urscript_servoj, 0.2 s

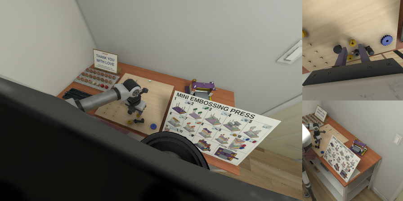R joints -109 98 102 137 93 76 -22, 480 217 71, 0 -1 -100, -9 -100 1, 35. Torso joints 681. Base. Head 22 56. Camera 236 27 640, 52 21 -83, 37 -93 0
servoj([-1.9044, 1.7137, 1.7839, 2.3941, 1.6230, 1.3198, -0.3853])
rq_move(174)
set_torso([0.681])
set_base([0.000, 0.000, 0.0000])
set_head([0.3834, 0.9780])

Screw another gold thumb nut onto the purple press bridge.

servoj([-1.8966, 1.7002, 1.8151, 2.3880, 1.6541, 1.3086, -0.3895])
set_base([0.000, 0.000, 0.0003])
